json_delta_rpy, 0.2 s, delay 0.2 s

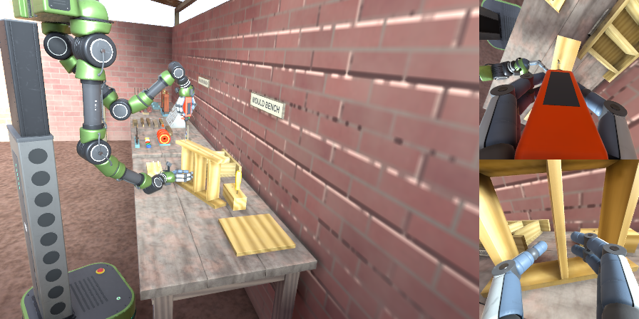R 548 -157 133, 99 -13 0, -13 -99 0, 36, tips 0 -27 145, 12 26 146, -12 26 147. L 605 -38 439, 1 0 -100, 99 13 0, 35, tips 0 26 144, 12 -26 146, -12 -26 146. Base. Camera -316 -1448 745, 66 69 -31, 74 -67 8

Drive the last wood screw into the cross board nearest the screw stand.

{"left": {"position": {"x": 0.3, "y": -0.6, "z": -1.3}, "grip": 0.16}}
